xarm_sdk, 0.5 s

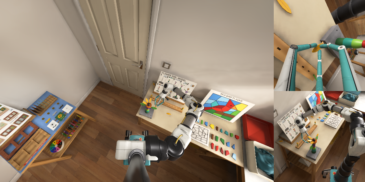R 463 -243 68, -45 32 -83, 9 94 32, 15, tips 0 -16 199, 6 4 196, -15 10 199. Base. Camera 53 -9 1156, 49 1 -87, 2 -100 -1
arm.set_servo_cartesian([463.2, -242.7, 67.6, 159.1, -27.0, -175.7])
arm.set_gripper_position(72)
arm.move_thumb(0.0, -16.3, 199.3)
arm.move_index(6.4, 4.0, 196.1)
arm.move_middle(-14.9, 9.6, 199.3)
base.move(0.0, 0.0, 0.0)

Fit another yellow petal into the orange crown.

arm.set_servo_cartesian([457.4, -231.1, 224.6, 153.3, -8.1, -143.2])
arm.set_gripper_position(0)
arm.move_thumb(0.0, -9.5, 197.0)
arm.move_index(6.1, 3.8, 196.0)
arm.move_middle(-8.3, 0.5, 196.3)
base.move(0.1, 0.1, 0.0)
